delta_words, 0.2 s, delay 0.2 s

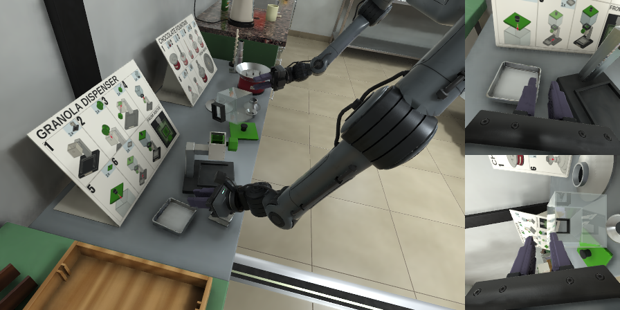R 161 502 1045, -93 19 -32, 16 98 12, 27. L -41 604 484, -81 48 34, 39 0 92, 24. Base. Camera 667, 7 66 75, 99 -11 0

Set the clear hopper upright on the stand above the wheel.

R right 2 down 28 away 5 tipnear 12 cw 11 tipleft 1 L right 0 B500500500
